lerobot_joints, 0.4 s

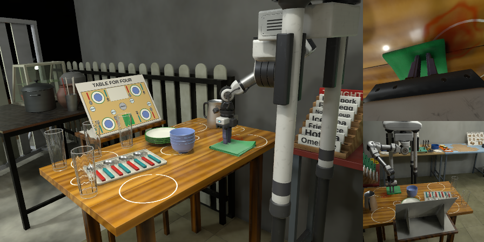R joints 83 103 -121 126 -97 57 40, 565 -170 758, 1 1 -100, 3 -100 -1, 16. Torso joints 635. Base. Camera -231 838 1216, 71 -65 -27, -68 -73 -5
{"j1.pos": 82.7, "j2.pos": 102.5, "j3.pos": -120.6, "j4.pos": 125.6, "j5.pos": -97.2, "j6.pos": 57.3, "j7.pos": 39.8, "grip.pos": 14, "t1.pos": 634.7, "forward.pos": 0.0, "left.pos": 0.0, "turn_left.pos": 0.0}

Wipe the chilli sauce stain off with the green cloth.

{"j1.pos": 87.1, "j2.pos": 102.1, "j3.pos": -121.6, "j4.pos": 112.9, "j5.pos": -90.4, "j6.pos": 56.3, "j7.pos": 20.8, "grip.pos": 14, "t1.pos": 634.0, "forward.pos": -0.1, "left.pos": 0.0, "turn_left.pos": 0.0}
